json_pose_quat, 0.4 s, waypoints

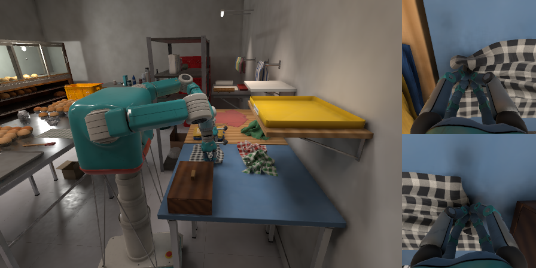R 435 19 20, 12 -3 -99, -81 -58 -8, 1, tips 0 -7 123, 10 0 123, 0 8 123, -7 0 120. L 473 226 18, 11 -2 -99, 57 -82 8, 2, tips 0 7 123, 7 0 122, 0 -8 123, -8 0 123. Base. Camera 327 -928 567, 6 92 -38, 100 -7 -2
{"right": {"position": [0.435, 0.019, 0.020], "rotation": [0.015, -0.886, 0.460, -0.058], "gripper": 0.001, "thumb": [0.000, -0.007, 0.123], "index": [0.010, 0.000, 0.123], "middle": [0.000, 0.008, 0.123], "ring": [-0.007, 0.000, 0.120]}, "left": {"position": [0.473, 0.226, 0.018], "rotation": [0.025, 0.952, 0.300, 0.052], "gripper": 0.002, "thumb": [0.000, 0.007, 0.123], "index": [0.007, 0.000, 0.122], "middle": [0.000, -0.008, 0.123], "ring": [-0.008, 0.000, 0.123]}, "base": [0.000, 0.000, 0.000]}

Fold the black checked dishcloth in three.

{"right": {"position": [0.457, 0.015, 0.019], "rotation": [0.001, -0.886, 0.463, -0.021], "gripper": 0.000, "thumb": [0.000, 0.024, 0.097], "index": [-0.028, 0.000, 0.085], "middle": [0.000, -0.030, 0.084], "ring": [0.024, 0.000, 0.089]}, "left": {"position": [0.494, 0.222, 0.018], "rotation": [0.009, 0.954, 0.299, 0.019], "gripper": 0.000, "thumb": [0.000, -0.022, 0.098], "index": [-0.029, 0.000, 0.085], "middle": [0.000, 0.030, 0.084], "ring": [0.032, 0.000, 0.084]}, "base": [0.000, 0.000, -0.001]}
